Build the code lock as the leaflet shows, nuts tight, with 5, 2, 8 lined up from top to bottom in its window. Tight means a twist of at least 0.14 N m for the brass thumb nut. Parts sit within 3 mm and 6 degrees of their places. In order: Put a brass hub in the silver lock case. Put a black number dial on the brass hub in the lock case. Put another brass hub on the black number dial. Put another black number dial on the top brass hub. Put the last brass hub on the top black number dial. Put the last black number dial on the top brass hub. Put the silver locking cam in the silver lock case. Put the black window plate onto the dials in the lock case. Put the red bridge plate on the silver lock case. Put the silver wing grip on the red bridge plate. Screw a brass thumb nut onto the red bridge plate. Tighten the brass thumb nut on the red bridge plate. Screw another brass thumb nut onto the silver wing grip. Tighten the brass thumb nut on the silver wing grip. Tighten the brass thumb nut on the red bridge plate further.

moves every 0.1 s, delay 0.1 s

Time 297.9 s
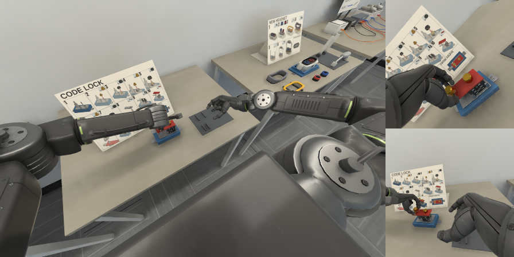C555 R519607347429564472464500593032t512508604i512570605m505537562r492534555l482533550e614555293 L463628346500600500548500412025t513479604i520443605m505440606r492466555l482467550e418558280

L476499502500498500500m500501499
L483499490501497500500
L493499484i500499500
L499499486t492496499
L501499491500499500500t493495499
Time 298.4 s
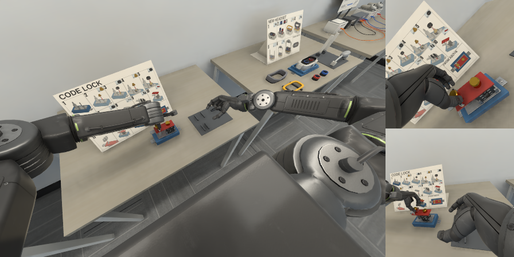C555 R519607347429564472464500593032t512508604i512570605m505537562r492534555l482533550e613554293 L457628346500600500551500414027t515482605i520443605m505443605r492466555l482467550e414558278

hold
Lt501500500
hold
hold
hold
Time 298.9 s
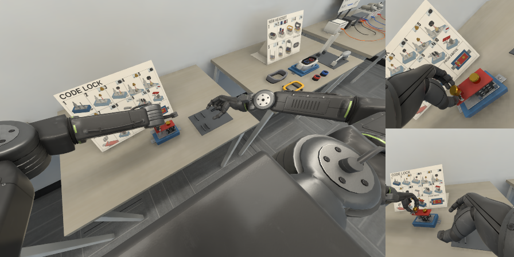C555 R519607347429564472464500593032t512508604i512570605m505537562r492534555l482533550e613554293 L457628344500600500552500415024t512479604i520443605m505442605r492466555l482467550e414558278

hold
L502500500500506500500t500496500i500505500m500504500
L504500501500511500500
L504500501500510500500t500496500i500505500m500504500
Lt500501500i500504500m500504500
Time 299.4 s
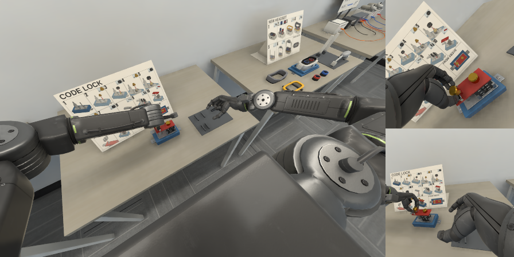C555 R519607347429564472464500593032t512508604i512570605m505537562r492534555l482533550e613555293 L458628345500600500546500411018t512477604i520446606m505446605r492466555l482467550e414558278

Lt501500500i500501500m500500501
Lt501489497i499505498m500504498
Lt502479493i498510496m499508496r500500498l501500498
Lt503472489i497513495m499512494
L500499499500505500500t502482494i498509497m500508497r500500497
L499499499500512500500t501483494l501500498e494495497
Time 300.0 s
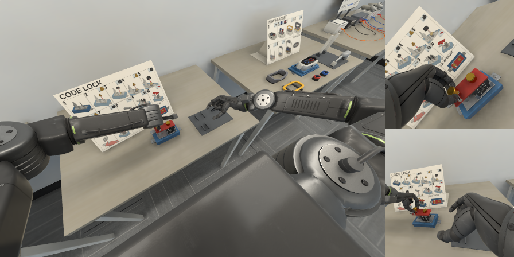C555 R519607347429564472464500593032t512508604i512570605m505537562r492534555l482533550e613555293 L458629345500600500543500410013t513474604i519449605m504447605r492466553l482467548e413558277

L499499498500518500500r500500498
L499499498500522500500r500500498l500500498
L500499498500523500500t500481493r500500498l500500498
L500499499500523499500t499479492i499511496m499509496r500500498
L500499499501522499500t498481493m500508496r500500498l500500498e490494494
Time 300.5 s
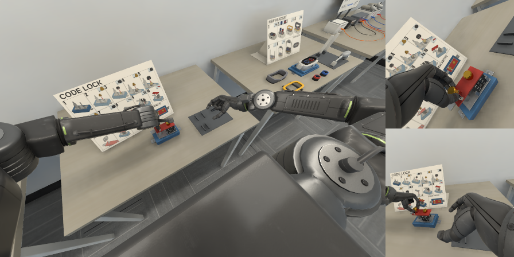C555 R519607347429564472464500593032t512508604i512570605m505537562r492534555l482533550e614555293 L458628345499600499519500402014t515474604i519448605m505448605r492466550l482467545e409556275

L500499498501521499500t497483494i499509497m500507497
L500499498500520500500t497481492i498510496m500508496r499499498l500499499
L500499498500519500500t497478491i498511496m500509496l500499499
L500499499500517500500t497476489i498513495m500511495
L500499499500516500500r500499499l500499499
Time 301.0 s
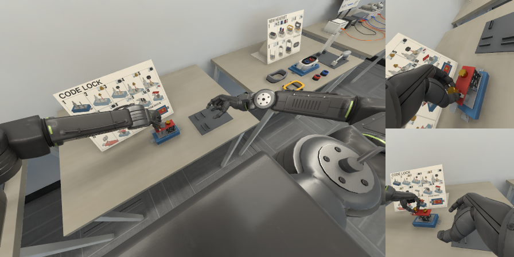C555 R519607347429564472464500593032t512508604i512570605m505537562r492534555l482533550e614554293 L458628345500600500490500400013t516474604i520449605m504448605r491466548l482466543e406553273

L500499499500516500500t496476490
L500499499500515500500r500499499
L501498499500515499500
L501498499500515499500e498499498
L501498499500515500500
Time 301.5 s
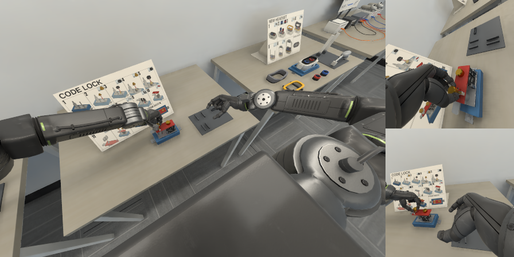C555 R519607347429564472464500593032t512508604i512570605m505537562r492534555l482533550e614554293 L458628345500600500469500405012t516473604i521449605m504449604r492465547l482465543e405551272

L501498498500514500500t494476489r500499500
L501498498500514500500
L501498498500515500500
L501498498500515500500
L501498498500515500500t492476489m501509495
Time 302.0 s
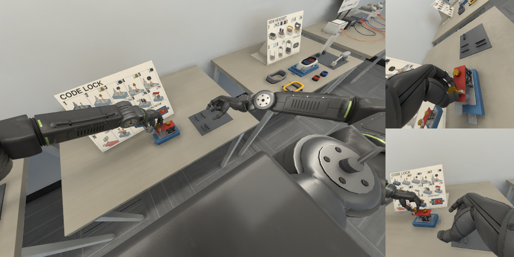C555 R519608347429564472464500593032t512508604i512570605m505537562r492534555l482533550e614555293 L458629345500600500451500413012t516473604i521449605m504449604r492464547l482465543e405552272

L501498498500514499500
L501498498500514499500
L501498498500511500500
L501498498500507500500
Lt492476489m501509496
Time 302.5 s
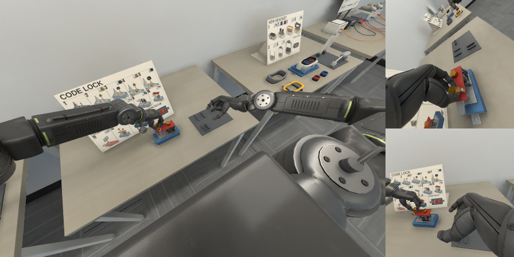C555 R519608347429564472464500593032t512508604i512570605m505537562r492534555l482533550e614555293 L458629345500600500437500423012t515473604i521449605m504449604r492464547l482465543e405554271

hold
hold
hold
Lt496483494i497509497m501506497
Lt498495498i499503499m500502499
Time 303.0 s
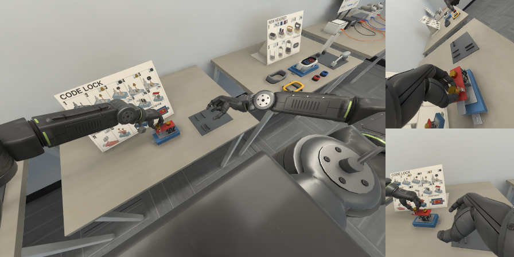C555 R519608347429564472464500593032t512508604i512570605m505537562r492534555l482533550e614555293 L458629345500600501435500424012t513474604i521449605m504449604r492464547l482465543e404555271

Lt501500500i500499500m500499500
Lt500501500i501499500m500498500
Lt500501500i500498500m500497500
Lt500501500i500497500m500497500
Lt499503500i500495500m500495500r500500501l500500501
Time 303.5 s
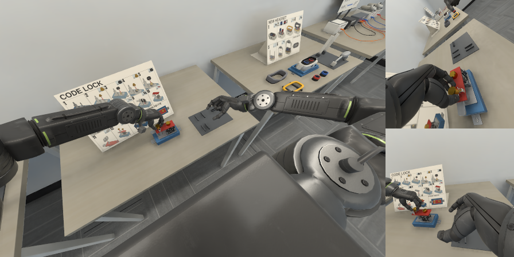C555 R519608347429564472464500593032t512508604i512570605m505537562r492534555l482533550e613555293 L458629345500600500435500424018t514477604i521447605m504446605r492464547l482465543e404555271

Lt499504500i499496500m501496500r500501503l500501503
Lt499503500i499497500l500502505
Lt499501500r500502505l500501503
Lm501499501r500500503
Lr500500503l500500501
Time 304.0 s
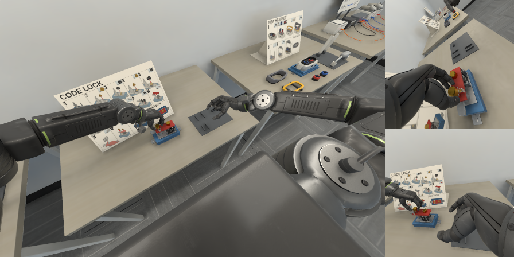C555 R519608347429564472464500593032t512508604i512570605m505537562r492534555l482533550e613555293 L458629345500600500435500424026t513480604i520442605m505442605r492466551l482467547e404555271

L500499498500499500500r500500503
L500499498500495500500r500500502l500500501
L500499498500490500500l501500501
L500500498500482500500r500500501l501500501e502492502
L500500498500475500500l500500501e501498501
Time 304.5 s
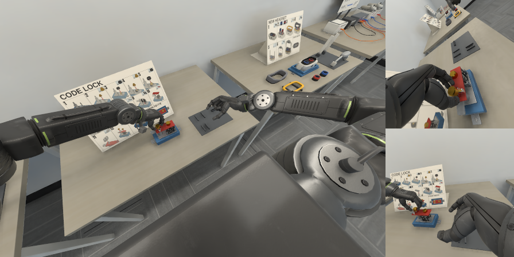C555 R519608347429564472464500593032t512508604i512570605m505537562r492534555l482533550e613555293 L458629345500600500440500420026t513480604i520442605m505441606r492465554l482467548e404553272

L501499499500469500500l500500501
L501499500501466500500r500501501l500500501
L500498500501466500500
L500498500501469500500
L500498500501475500500l500500501
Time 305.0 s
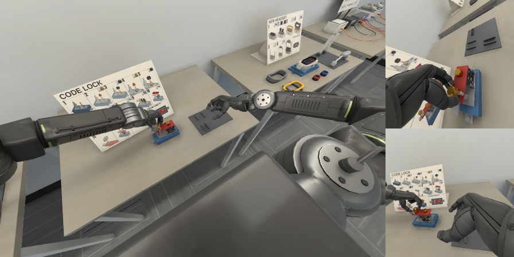C555 R519607347429564472464500593032t512508604i512570605m505537562r492534555l482533550e614554293 L458628345500600499479499402026t513480604i520442605m505441606r492466556l482467549e405555272

L500499499501482500500
hold
hold
hold
hold
